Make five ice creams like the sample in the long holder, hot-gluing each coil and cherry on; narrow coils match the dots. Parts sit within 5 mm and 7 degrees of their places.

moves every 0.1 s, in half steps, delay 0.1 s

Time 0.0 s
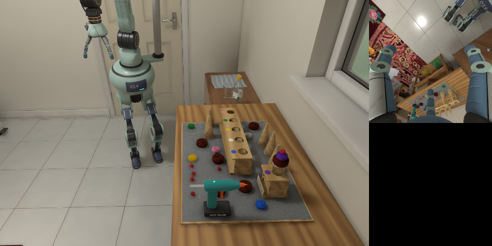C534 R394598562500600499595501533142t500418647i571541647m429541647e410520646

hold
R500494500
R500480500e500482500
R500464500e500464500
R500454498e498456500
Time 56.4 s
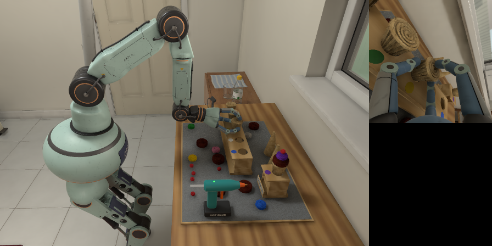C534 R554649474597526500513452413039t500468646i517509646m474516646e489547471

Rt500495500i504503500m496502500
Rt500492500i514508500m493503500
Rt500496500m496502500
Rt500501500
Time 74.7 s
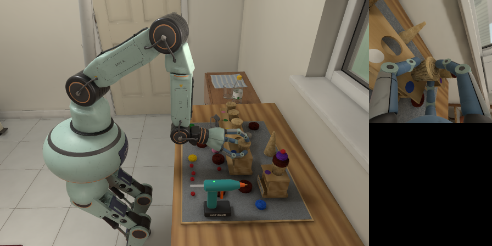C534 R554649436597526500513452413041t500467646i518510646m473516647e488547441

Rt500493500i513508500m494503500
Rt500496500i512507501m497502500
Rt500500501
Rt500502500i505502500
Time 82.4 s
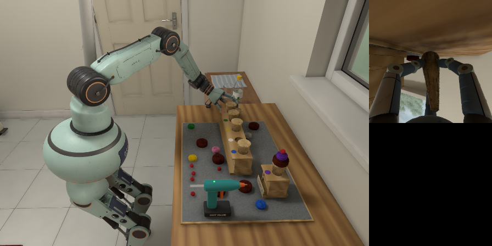C534 R563671540577550461561457566033t500477647i521513646m479512646e478574520

Rt500499500i501501500m499501500
Rt500497500i503502500m497502500
Rt500497500
hold
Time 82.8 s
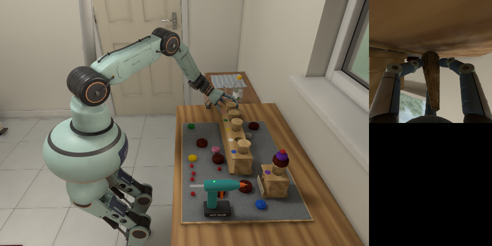C534 R563672540577550461561457566038t500474647i524515647m477514646e478575520

R500500500t500497500i501500500
R498502502
R494506502i500499500
R490510504
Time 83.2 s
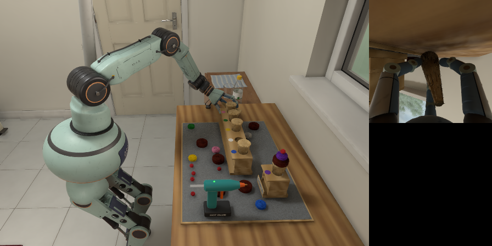C534 R562672540577550461561457566042t500471647i525515647m476514646e478575520

R486512506
R488510506
R492508504500500502500t500495500i505503500m495503501
R498504500504500510500t500486500i512507500m487507501
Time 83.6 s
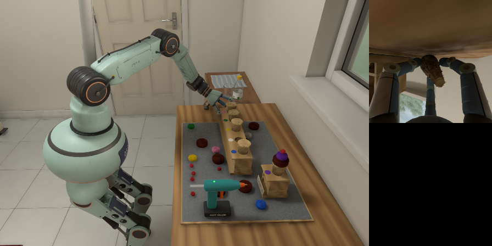C534 R560674541577550461561457566042t500471647i525515647m475514646e477576521

R504500496510500522500m488507500
R510494490518502538500
R514494488526502552500
R516494492528500554500
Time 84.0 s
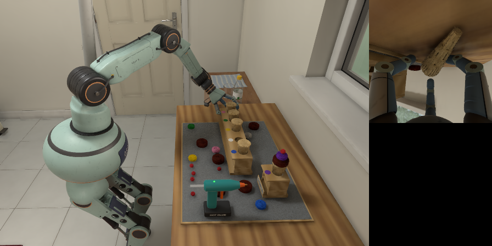C534 R561675540564569466570465562069t500457647i536521647m464521647e479571518

R516494494526500550500
R514496494524502546500i501500500
R514500494524502546500
R514502494526500548500
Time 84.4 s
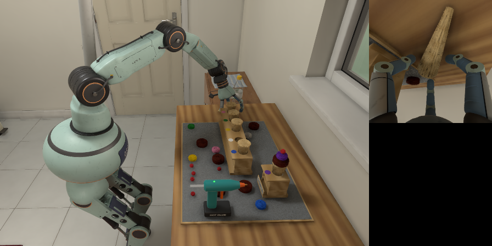C534 R563674538534592481581482556070t500457647i537522647m463522647e485567508

R516504494526500548500
R514506494524500544500
R510506496520500538500
R504502498514498524500
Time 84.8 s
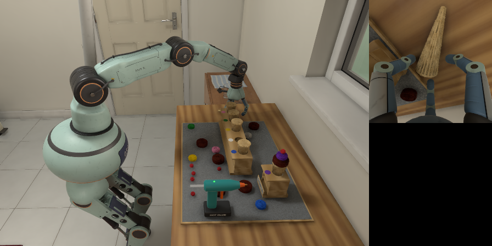C534 R566675538501600498584500555070t500457647i537521647m463522646e493580500

R500502498508498512500
R500502498504500506500
R500502500
hold
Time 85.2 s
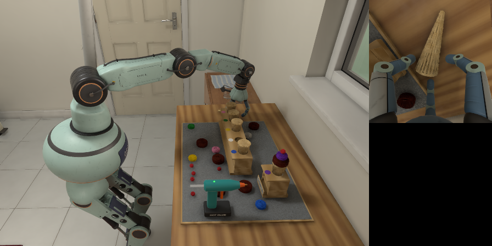C534 R566675537492600504583505556070t500457647i537521647m463522646e495591498

hold
hold
R498502498500514500500t500505500i495497500m504497500
R498506494500528500500
R496508492498532500500t500505500m504497500
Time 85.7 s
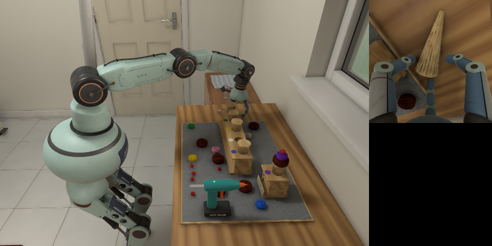C534 R565676537492600504585505552069t500458647i537521647m463521647e495590498

R496506494498530500500t500503499i496498499m503498499
R498504498500520500500t500507498i492495498m508496498
Rt500505500i495497500m504498500
Rt500504501i497498501m503499501
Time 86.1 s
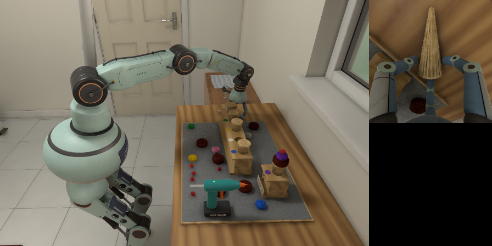C534 R565677536493600505594505533055t500464646i530517646m469518646e495587497

Rt500498501i501501501m502499501
Rm503498501
Rm504498500
Rm504497500
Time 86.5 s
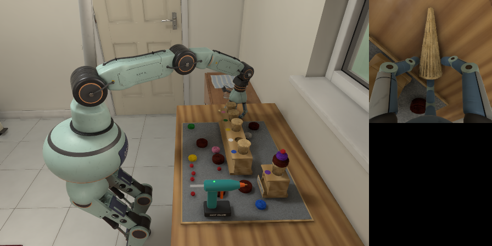C534 R565677536493600506594505533050t500465647i529517647m473516647e495587497

Rm505497500
Rm504497500
Rm505498500
Rm505497500
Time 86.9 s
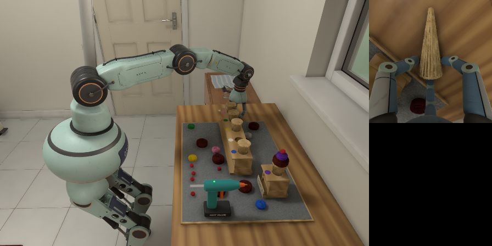C534 R565677536493600506594505533047t500465647i529517647m478513647e495587497

Rm505498500
Rm505497500
Rm505497500
Rm505497500
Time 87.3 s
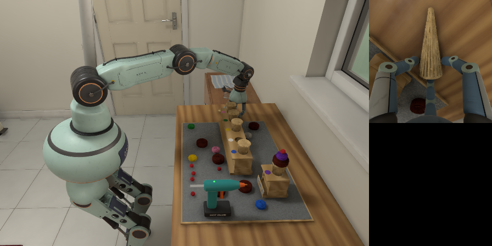C534 R565677536493600506594505533043t500465647i529517647m483510647e495587497

Rm505497500
Rm505497500
Rm505497500
Rm506497500
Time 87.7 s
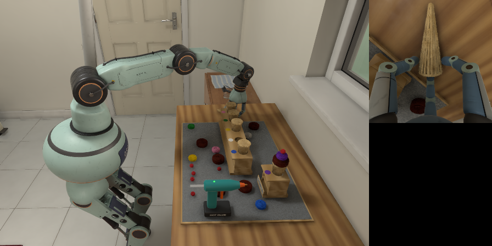C534 R565677536493600506594505533039t500465647i529517647m488507647e495587497

Rt500501500i499499500m502499499
Rt500505499i494497498m505497496
R500498500
R500490500
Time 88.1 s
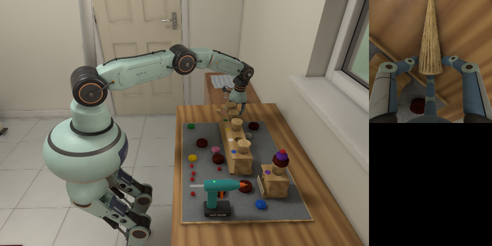C534 R565677536493600506594505533036t500465647i529517647m492505647e495587497

R500474498500498498500t500504499i495496499m505498498
R502444494504494490500t500505499i494496499m506497498
R502418488506488482500m506497497
R500402476508484476500t500506499i493496498
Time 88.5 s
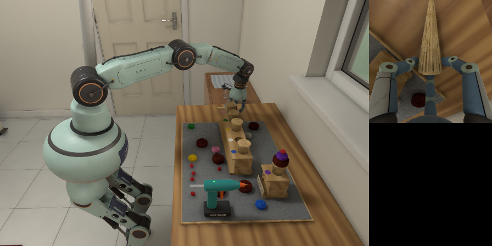C534 R565671536496600507594501535034t500466647i528516647m492504646e494578496

R498402468508482470500
R496404458508480464500i493495498
R492406450506478460500t500506498
R488408438504480454500m506496496
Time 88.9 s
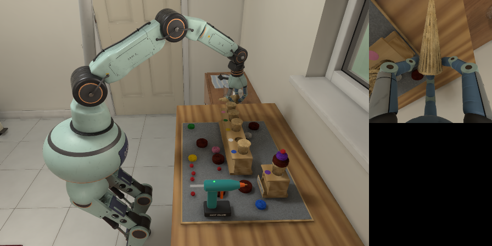C534 R566649529518597514586478547034t500467647i528516647m492504646e485548488

R486412428502480450500i492495497
R484420414498480446500
R480426406496482440500
R478436400490488440500m507497497
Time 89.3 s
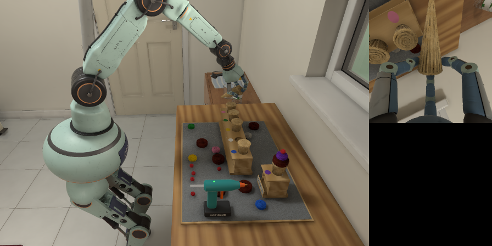C534 R564629514550584521563448558033t500467647i527516646m492504646e468524476

R480448396486492444500t500507498m507497496
R479460382478496444500i493494498
R475470380474500446500
R475488376472504452500
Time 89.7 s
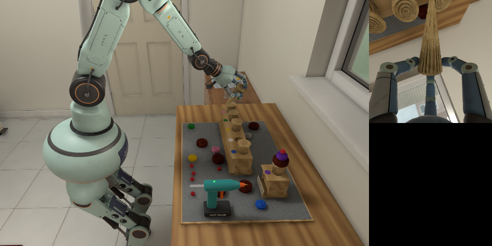C534 R560616490581556519531434568033t500467646i527516646m493504646e456514466

R475508376468508460500
R477540388468510470500
R482568408472508478500
R490570440480506488500i491495497m506496497
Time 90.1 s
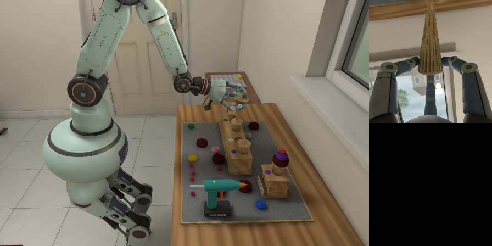C534 R555617464595532505514444582033t500467646i528516647m493504646e461517460

R496554470488504494500
R496528490
R498510498
hold
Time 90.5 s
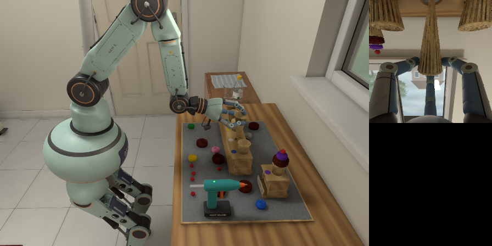C534 R553628455597526500513452587033t500467646i527516646m492504646e474527457

hold
hold
R500512502498500500500
R500526502
R502548502498500500500
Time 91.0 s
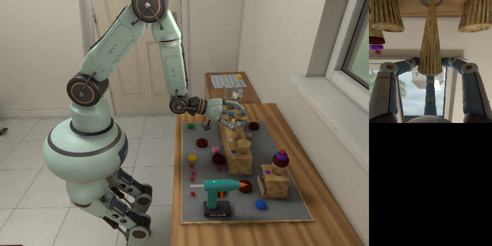C534 R553629455597526500513452587033t500467646i527516646m492504646e475528457

R502566502
R500566502
R498554500
R498534500i493493498m507497497
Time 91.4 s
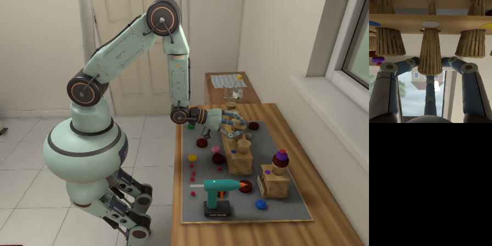C534 R554642456597526499513453587033t500467646i527517646m492504646e485539457

R496528500t500504499i497494499m509495496
R498522500t500501500i501497500m508495497
R498516498t500498500i504500500m508495496
Rt500495500i506502500m508495495
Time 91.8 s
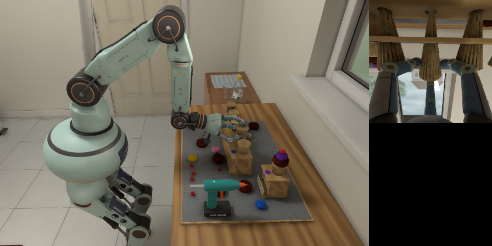C534 R554646456597525499513453587040t500469646i523518646m479512652e488544457

Rt500493500i506503500m508495495
Rt500492501i508503501m496502494
Rt500497501i504500501m491506493
Rt500501500m491506493
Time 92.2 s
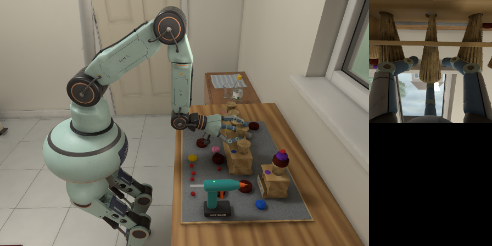C534 R554647455597525499513453587053t500462646i530520646m474515650e488545456

hold
Ri500499500m498501501
Rm501499503
hold
